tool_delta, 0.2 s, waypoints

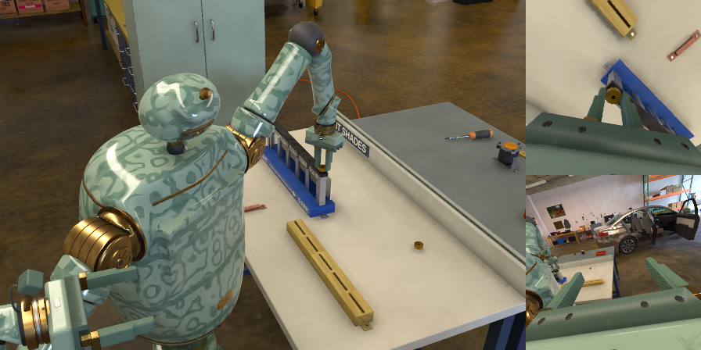R -194 547 575, 92 7 39, 39 -3 -92, 110. L 177 842 1473, -1 100 0, -79 0 62, 27. Base. Camera 1025, -1 51 86, 100 2 0

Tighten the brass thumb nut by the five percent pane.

R500500500 L500500500500500557473 B500500500
